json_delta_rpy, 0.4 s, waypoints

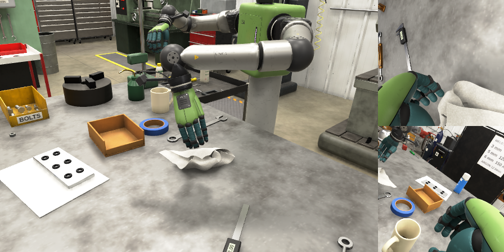R 477 -119 1136, 8 37 -93, 70 64 32, 25, tips 15 27 124, 21 66 125, 4 67 126, -13 67 121, -28 70 110. L 542 456 1009, -38 -28 -88, -21 -90 38, 62, tips 15 -9 124, 21 -85 125, 4 -85 125, -12 -86 122, -27 -88 110. Camera 799 1168 1398, -30 -85 -43, -94 33 1

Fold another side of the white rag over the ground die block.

{"right": {"position": {"x": -0.1, "y": 0.0, "z": 0.0}, "thumb": {"thumb_x": 0.0, "thumb_y": 0.1, "thumb_z": 0.0}, "middle": {"middle_x": -0.2, "middle_y": -0.2, "middle_z": 0.8}, "ring": {"ring_x": 0.0, "ring_y": -0.1, "ring_z": -0.1}, "little": {"little_x": 0.0, "little_y": 0.1, "little_z": 0.0}}, "left": {"position": {"x": 21.1, "y": -48.9, "z": -10.5}, "rotation": {"roll": 10.3, "pitch": -15.1, "yaw": -18.1}, "thumb": {"thumb_x": 0.1, "thumb_y": -0.4, "thumb_z": 0.0}, "index": {"index_x": 0.1, "index_y": -0.2, "index_z": -0.1}, "middle": {"middle_x": 0.0, "middle_y": -0.2, "middle_z": 0.0}, "ring": {"ring_x": 0.0, "ring_y": 0.3, "ring_z": 0.0}, "little": {"little_x": 0.1, "little_y": 0.4, "little_z": -0.8}}}
